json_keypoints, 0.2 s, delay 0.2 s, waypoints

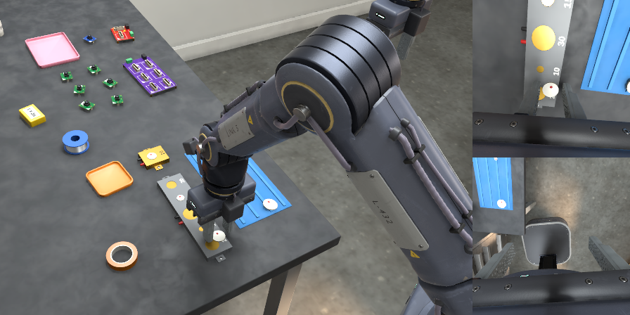R 438 -80 1073, 0 0 -100, 0 -100 0, 110. L 487 236 807, 2 0 -100, -13 -99 0, 32. Camera 84 637 1544, 49 -52 -70, -67 -74 8
{"right": {"points": [438.6, -79.4, 1193.1, 438.4, -14.5, 1073.1, 438.3, -144.5, 1073.2]}, "left": {"points": [485.3, 236.4, 927.0, 484.0, 210.3, 807.1, 490.8, 261.8, 807.0]}}

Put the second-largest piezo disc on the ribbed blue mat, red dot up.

{"right": {"points": [438.1, -79.3, 1192.9, 438.0, -14.4, 1072.9, 438.0, -144.4, 1073.0]}, "left": {"points": [485.5, 236.7, 924.3, 483.9, 211.2, 804.2, 490.8, 262.7, 804.4]}}
